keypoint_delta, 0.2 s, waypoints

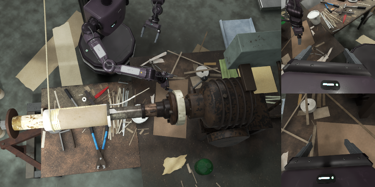R 321 1952 771, 61 79 5, 9 0 -100, 110. L 146 1800 1070, -25 65 -71, -83 23 51, 110. Camera 2060, 4 94 33, 100 -5 0

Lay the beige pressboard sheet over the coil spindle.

R500506500 L500505501500501500500501499
